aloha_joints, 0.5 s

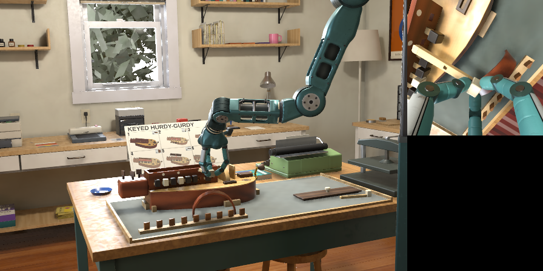R joints -21 15 78 -48 -74 -109, 517 30 154, 12 -13 -98, -70 70 -17, 16, tips 0 -15 151, 15 8 151, -14 8 151. Torso joints 833. Base. Camera -112 1447 503, 42 -90 -14, -91 -42 -3
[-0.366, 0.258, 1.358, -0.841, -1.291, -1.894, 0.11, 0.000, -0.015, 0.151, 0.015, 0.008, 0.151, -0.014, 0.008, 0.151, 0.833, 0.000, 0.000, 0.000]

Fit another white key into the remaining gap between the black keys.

[-0.358, 0.280, 1.229, -0.864, -1.222, -1.816, 0.01, 0.000, -0.006, 0.147, 0.001, 0.002, 0.144, -0.001, 0.002, 0.144, 0.833, 0.000, 0.000, 0.000]
